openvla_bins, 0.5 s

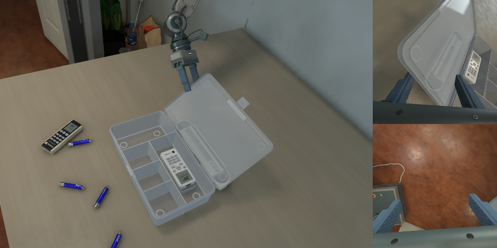R -1295 -545 763, -14 65 74, -96 -28 6, 110. L 21 -127 1001, 28 95 11, -46 24 -86, 66. Camera 1566, 14 -65 -74

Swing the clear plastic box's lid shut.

128 128 128 128 128 128 255 79 125 87 161 187 147 153
